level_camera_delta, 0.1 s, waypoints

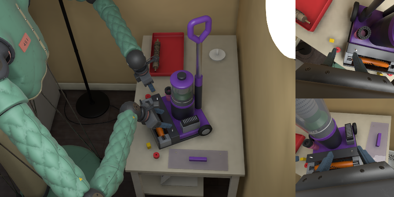R -50 1507 1072, 66 69 28, 39 1 -92, 75. L -115 1524 1287, 23 97 8, 34 0 -94, 51. Base. Camera 1652, -7 78 62, 100 8 0

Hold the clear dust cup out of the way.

R508453530515494467530 L514470537494500515502 B500500500
